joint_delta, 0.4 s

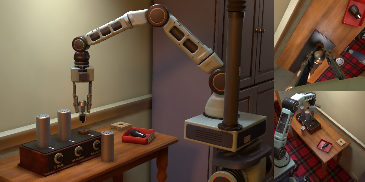R joints -25 41 3 74 -3 64 67, 564 263 206, 1 -1 -100, -62 -78 0, 37. Torso joints 345. Base. Camera -781 1515 666, 62 -75 -21, -77 -64 1

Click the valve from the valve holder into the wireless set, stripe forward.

R502499499520503476503491
